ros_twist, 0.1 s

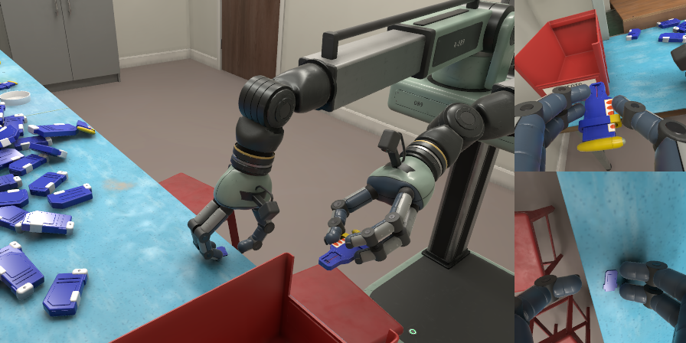R 764 -125 -6, 24 -3 -97, 96 -13 24, 35, tips 0 -26 129, 12 26 130, -12 26 130. L 707 49 102, 93 3 -38, -7 -96 -26, 24, tips 0 21 145, 12 -18 146, -12 -23 147. Camera 1085 314 434, -57 -67 -48, -77 63 4

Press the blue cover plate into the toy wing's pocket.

right_twist: {linear: {x: -0.009, y: 0.002, z: 0.000}, angular: {x: 0.00, y: 0.00, z: 0.00}}
right_gripper: {position: 0.032}
right_thumb: {thumb_x: 0.000, thumb_y: 0.000, thumb_z: 0.000}
right_index: {index_x: 0.000, index_y: 0.000, index_z: 0.000}
right_middle: {middle_x: 0.000, middle_y: 0.000, middle_z: 0.000}
left_twist: {linear: {x: 0.000, y: 0.000, z: 0.000}, angular: {x: 0.00, y: 0.00, z: 0.00}}
left_gripper: {position: 0.010}
left_thumb: {thumb_x: 0.000, thumb_y: 0.000, thumb_z: 0.000}
left_index: {index_x: 0.000, index_y: 0.000, index_z: 0.000}
left_middle: {middle_x: 0.000, middle_y: 0.000, middle_z: 0.000}
